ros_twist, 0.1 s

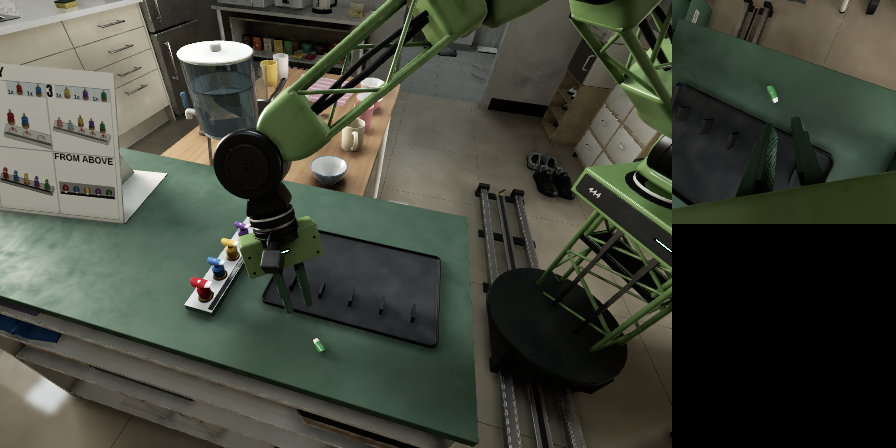R 1009 152 44, -15 42 -90, 98 16 -9, 20. Base. Camera 1033 429 497, -19 -70 -69, -97 23 4

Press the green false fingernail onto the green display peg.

twist: {linear: {x: -0.081, y: 0.174, z: -0.028}, angular: {x: 0.46, y: -0.15, z: 0.45}}
gripper: {position: 0.020}
cmd_vel: {linear: {x: 0.000, y: 0.000}, angular: {z: 0.00}}
